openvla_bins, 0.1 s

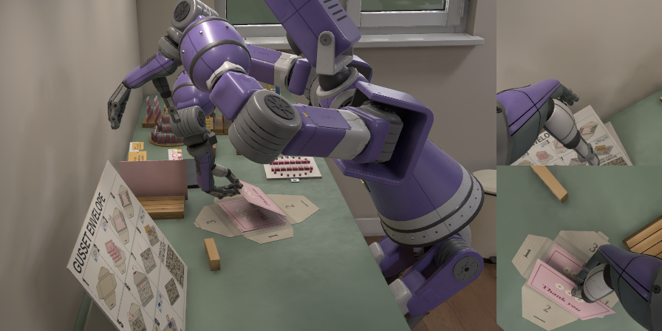R -30 58 1589, 80 33 50, -46 88 14, 0, tips 15 39 124, 21 52 125, 4 52 125, -13 51 122. L -203 -93 1241, 1 93 37, 99 -6 12, 96, tips 15 12 123, 21 -106 124, 4 -106 125, -13 -107 122. Base. Camera 730, -1 -93 -37

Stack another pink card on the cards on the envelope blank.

128 128 128 129 129 128 0 128 128 128 128 128 128 128 128 128 128 128 128 128 128 128 128 128 128 255 128 128 128 128 128 128 128 128 128 128 128 128 128 128 128
